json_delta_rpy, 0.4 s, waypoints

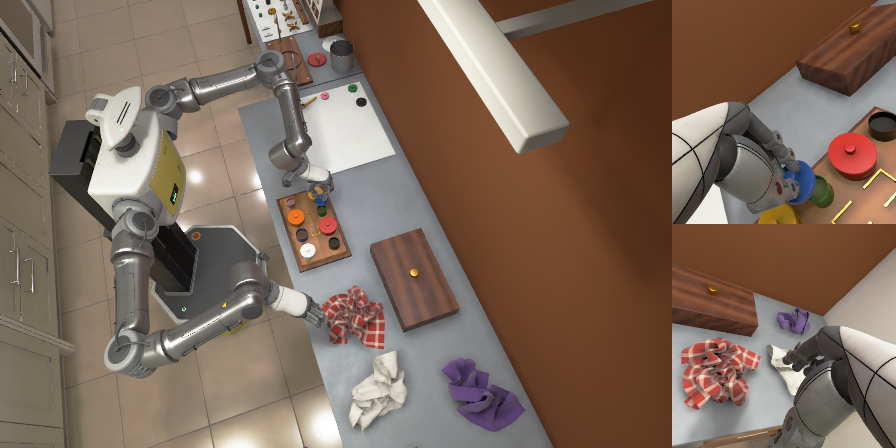R 577 -458 1116, 0 0 -100, 97 -26 0, 104, tips 9 -10 133, 25 112 135, 7 113 135, -11 113 131. L 618 5 964, 1 -13 -99, -100 -6 0, 5, tips 16 -37 134, 27 -58 136, 7 -57 135, -11 -47 60. Base. Camera 723 -833 2366, -3 46 -89, 100 1 -3

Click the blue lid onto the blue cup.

{"right": {"position": {"x": 0.0, "y": -0.2, "z": -0.1}}, "left": {"position": {"x": -52.7, "y": -79.0, "z": -1.3}, "rotation": {"roll": -2.2, "pitch": 0.4, "yaw": -4.6}, "grip": 0.00, "thumb": {"thumb_x": 0.9, "thumb_y": -13.3, "thumb_z": -4.5}, "index": {"index_x": -3.5, "index_y": 9.0, "index_z": -3.5}, "middle": {"middle_x": -0.5, "middle_y": 4.7, "middle_z": -2.1}, "ring": {"ring_x": 0.0, "ring_y": 0.6, "ring_z": 0.1}}}
